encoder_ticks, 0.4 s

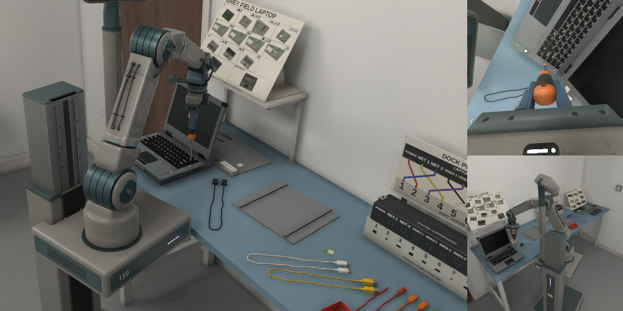R joints -96 23 8 96 -1 61 77, -54 493 213, -4 -2 -100, -44 90 0, 31. Torso joints 490. Base. Camera 963 -824 1013, -47 74 -48, 82 57 8
955,2313,2137,3143,2037,2744,2930,31,490,0,0,2048

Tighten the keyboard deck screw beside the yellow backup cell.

1023,2330,2240,3125,1975,2768,2364,22,490,0,0,2048
